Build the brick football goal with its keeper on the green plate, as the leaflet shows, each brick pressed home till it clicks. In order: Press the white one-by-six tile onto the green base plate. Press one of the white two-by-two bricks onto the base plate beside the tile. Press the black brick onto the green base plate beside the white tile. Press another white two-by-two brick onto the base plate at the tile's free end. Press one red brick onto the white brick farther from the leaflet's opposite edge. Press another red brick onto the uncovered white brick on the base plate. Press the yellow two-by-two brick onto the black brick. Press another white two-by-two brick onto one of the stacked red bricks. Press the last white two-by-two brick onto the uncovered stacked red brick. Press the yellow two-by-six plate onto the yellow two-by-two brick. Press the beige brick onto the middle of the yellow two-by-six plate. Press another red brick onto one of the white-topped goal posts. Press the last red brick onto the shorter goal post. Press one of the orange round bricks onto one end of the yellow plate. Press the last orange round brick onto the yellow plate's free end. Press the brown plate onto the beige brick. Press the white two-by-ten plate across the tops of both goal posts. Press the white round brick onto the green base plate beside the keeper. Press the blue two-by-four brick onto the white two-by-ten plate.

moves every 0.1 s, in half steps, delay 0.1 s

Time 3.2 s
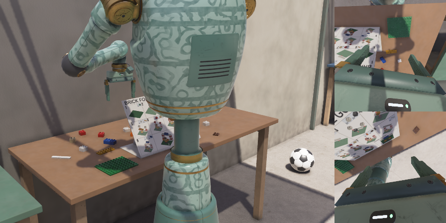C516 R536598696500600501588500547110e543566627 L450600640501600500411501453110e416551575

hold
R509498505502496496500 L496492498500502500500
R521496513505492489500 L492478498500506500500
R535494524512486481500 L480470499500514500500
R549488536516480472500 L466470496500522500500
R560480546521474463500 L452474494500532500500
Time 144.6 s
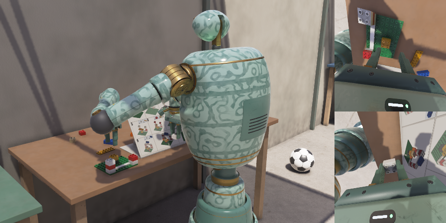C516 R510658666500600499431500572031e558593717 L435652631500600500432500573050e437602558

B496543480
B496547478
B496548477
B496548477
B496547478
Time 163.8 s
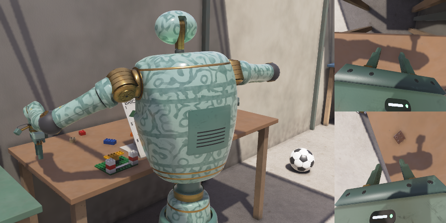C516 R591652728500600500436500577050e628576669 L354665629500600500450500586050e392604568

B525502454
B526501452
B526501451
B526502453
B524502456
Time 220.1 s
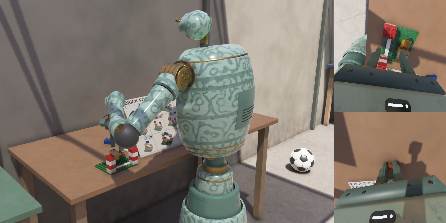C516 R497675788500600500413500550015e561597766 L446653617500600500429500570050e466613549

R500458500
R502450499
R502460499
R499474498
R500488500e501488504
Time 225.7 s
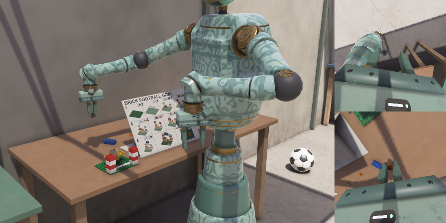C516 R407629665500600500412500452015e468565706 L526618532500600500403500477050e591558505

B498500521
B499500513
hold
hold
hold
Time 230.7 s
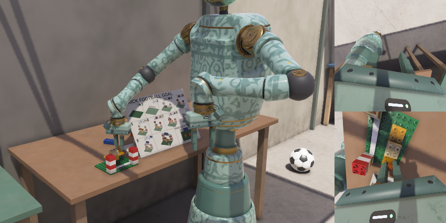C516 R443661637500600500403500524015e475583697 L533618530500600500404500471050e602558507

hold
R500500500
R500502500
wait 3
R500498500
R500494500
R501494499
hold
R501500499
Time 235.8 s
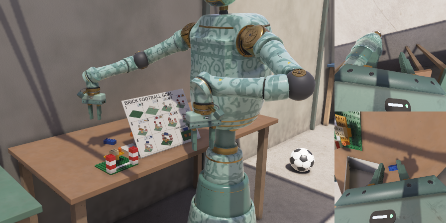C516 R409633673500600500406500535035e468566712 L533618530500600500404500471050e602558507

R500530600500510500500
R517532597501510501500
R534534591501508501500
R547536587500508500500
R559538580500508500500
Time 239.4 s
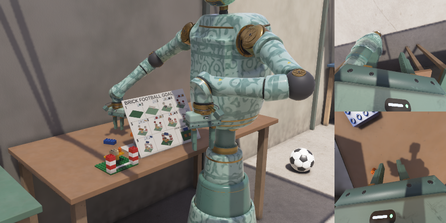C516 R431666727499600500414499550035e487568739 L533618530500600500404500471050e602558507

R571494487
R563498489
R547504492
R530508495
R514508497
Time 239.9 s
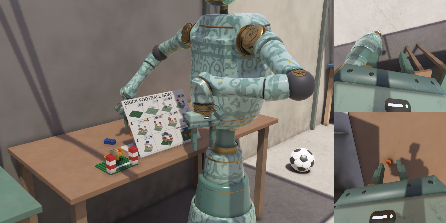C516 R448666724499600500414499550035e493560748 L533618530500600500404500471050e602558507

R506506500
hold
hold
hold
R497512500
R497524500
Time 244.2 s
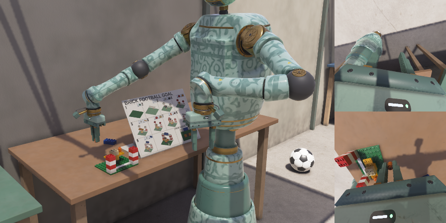C516 R420651633499600500428499570014e469575681 L533618530500600500404500471050e601558507

R549522450
R532524467
R518524484
R508518494500502500500
R501512499
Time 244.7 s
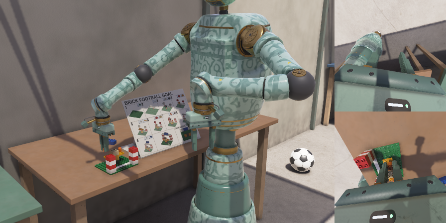C516 R429657622500600500429500571014e473578675 L533618530500600500404500471050e601558507

R500506500
hold
hold
R500506503
R500510506
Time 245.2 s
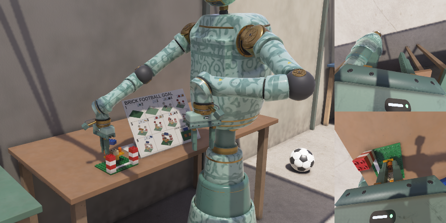C516 R429659622500600500430500571014e473579674 L533618530500600500404500471050e602558507

R501506504
R500502503
R500502500
hold
hold
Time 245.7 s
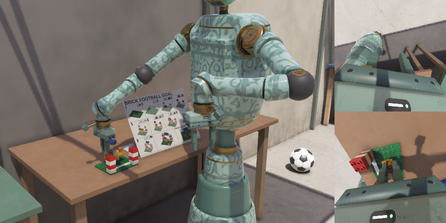C516 R429660623500600500430500571014e473579674 L533618530500600500404500471050e602558507

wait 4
R501500501
R501502501
R501504501
hold
R500500500
R500500500
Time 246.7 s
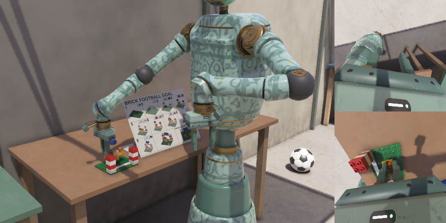C516 R429661623500600500430500571014e474579674 L533618530500600500404500471050e602558507

hold
hold
hold
R500502500
hold
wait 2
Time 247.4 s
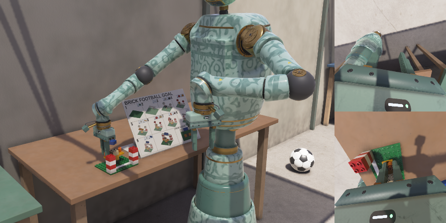C516 R429661623500600500430500571014e474579673 L533618530500600500404500471050e601558507

hold
R501502501
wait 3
R501498501
R501494501
R500494500
hold
R499500499
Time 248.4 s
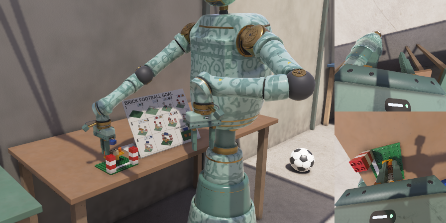C516 R429661623500600500430500571014e474579674 L533618530500600500404500471050e602558507

R500502500
R500504500
hold
R500502500
hold
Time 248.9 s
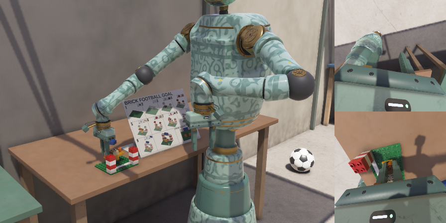C516 R429661623500600500430500571014e474579673 L533618530500600500404500471050e602558507

hold
hold
R501502501
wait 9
R501504501
hold
hold
hold
R501504501
R501506501
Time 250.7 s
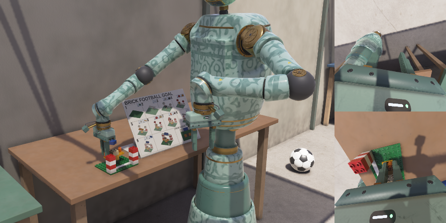C516 R429662623500600500430500571014e474579673 L533618530500600500404500471050e602558507

hold
hold
hold
R501500501500500500520
R501496501
R500482500
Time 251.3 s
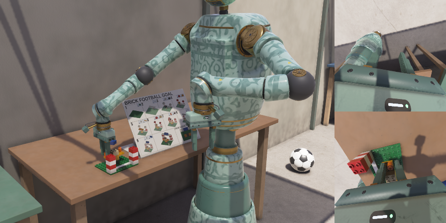C516 R429662623500600500430500571034e474579673 L533618530500600500404500471050e601558507

R497466503
R485458516
R469458532
R453466552
R442478569
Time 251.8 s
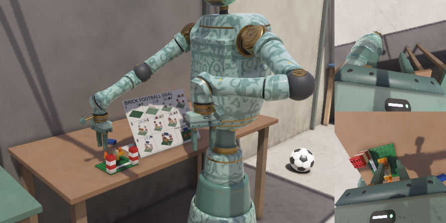C516 R424653628500600500430500571034e471577679 L533618530500600500404500471050e602558507

R441486582
R445490586
R453494588
R462498594
R472500598
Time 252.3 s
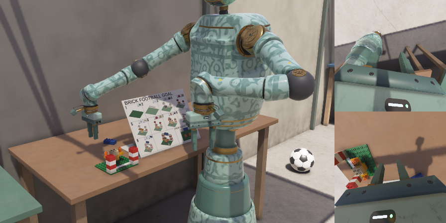C516 R410650651500600500430500571034e468573687 L533618530500600500404500471050e602558507

R480502601e498490559
R492502601
R502502602
R513504599
R521504599
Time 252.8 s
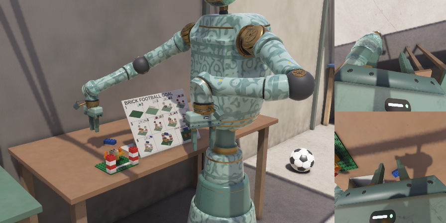C516 R407651679500600500430500571034e469571705 L533618530500600500404500471050e602558507

R530504598
R536506593
R537504577
R534502560
R525502543
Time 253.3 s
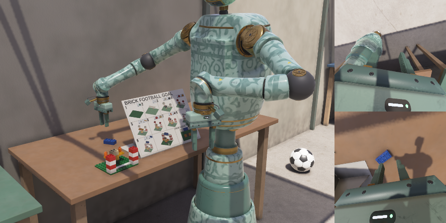C516 R416652703500600500430500571034e477569726 L533618530500600500404500471050e602558507

R516502527
R507500513
hold
hold
hold
hold
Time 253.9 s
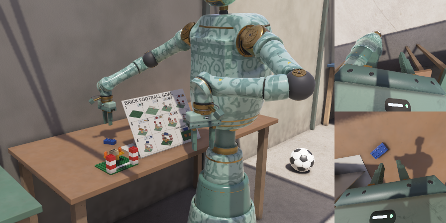C516 R418652708500600500430500571034e480567732 L533618530500600500404500471050e602558507

hold
R501500499
hold
hold
R500500500
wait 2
B498498495
B493494487
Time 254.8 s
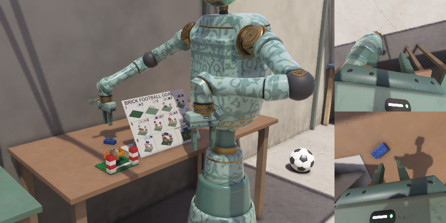C516 R419652708500600500430500572034e480567733 L532618531500600500404500472050e601558508

B488490478
B484486469
B480483460
B476480452
B472477446
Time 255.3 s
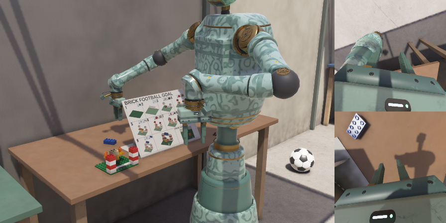C516 R432653735500600500439500579034e493567749 L525618545500600500402500482050e592558513

B469474440
B467472436
B465471432
B463471430
B462470428
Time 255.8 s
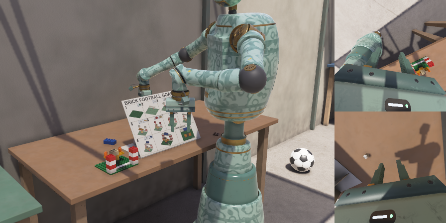C516 R475653791500600500462500593034e541567791 L514618584500600500400500509050e569558537

B463470428
B464471430
B465472433
B467473437
B470475442
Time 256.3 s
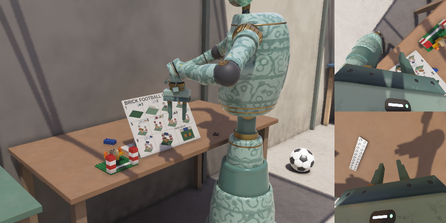C516 R525653830500600500485500599034e584567812 L513618619500600500406500533050e556558558

B473477447
B476480454
B481483462
B485487471
B490491480
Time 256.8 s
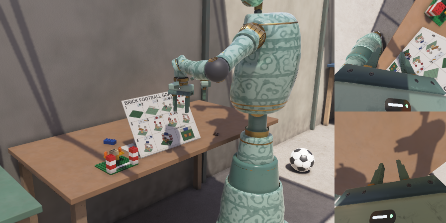C516 R570653851500600500504500600034e629567823 L519618647500600500413500550050e549558581

B494495489
hold
hold
hold
hold
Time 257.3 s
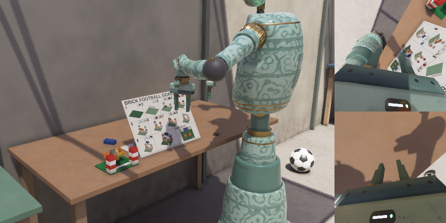C516 R575652853500600500506500600034e634567824 L520618649500600500414500552050e549558583

hold
L509506511
L516514525500498500500
L525518540
L532520556500498500500
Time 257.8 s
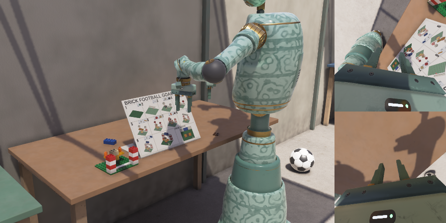C516 R575652853500600500506500600034e634567824 L522620653500600500414500551050e548560584

L543522571500496500500
L547522579500494500500
L550522583500494500500
L552524585500496502500
L552526585500496502500
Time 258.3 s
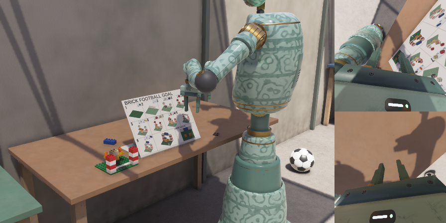C516 R575653853500600500506500600034e634567824 L536627676500600499412500547050e541576604

L550526583502494500500e496550582
L550528583e502548584
L550530583500496500500e506544586
L550532581500494500500e512540585
L550534581e520538581
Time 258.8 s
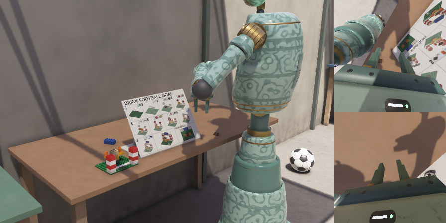C516 R575652853500600500506500600034e634567824 L548634697500600499410500543050e541586623

L549538579502496500500
L549540577502496500500
L547546575502496500500
L543554573502496500500
L541562567502496500500
